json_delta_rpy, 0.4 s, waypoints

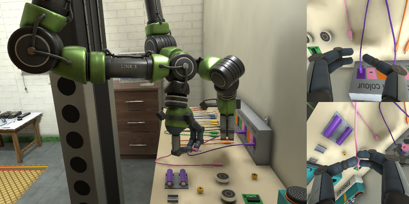R 269 -162 903, 31 21 -93, 49 80 35, 0, tips 0 -8 125, 12 7 129, -12 9 130. L 376 -28 885, 3 -8 -100, 8 99 -8, 19, tips 0 19 130, 12 -18 131, -12 -17 130. Base. Camera 297 -780 1225, -20 94 -27, 98 20 -5

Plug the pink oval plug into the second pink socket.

{"right": {"position": {"x": -4.6, "y": -17.8, "z": -7.3}, "rotation": {"roll": 1.2, "pitch": -0.8, "yaw": -6.4}, "thumb": {"thumb_x": 0.0, "thumb_y": 16.9, "thumb_z": -13.0}, "index": {"index_x": 0.0, "index_y": -16.0, "index_z": -11.0}, "middle": {"middle_x": 0.0, "middle_y": -17.4, "middle_z": -11.2}}, "left": {"position": {"x": -19.3, "y": -32.9, "z": -28.6}, "rotation": {"roll": 3.0, "pitch": 2.0, "yaw": 7.1}, "thumb": {"thumb_x": 0.0, "thumb_y": -0.1, "thumb_z": 0.0}, "index": {"index_x": 0.0, "index_y": 0.3, "index_z": -0.1}, "middle": {"middle_x": 0.0, "middle_y": 0.1, "middle_z": 0.1}}, "base": {"forward": 0.1, "left": 0.0, "turn_left": 0.0}}
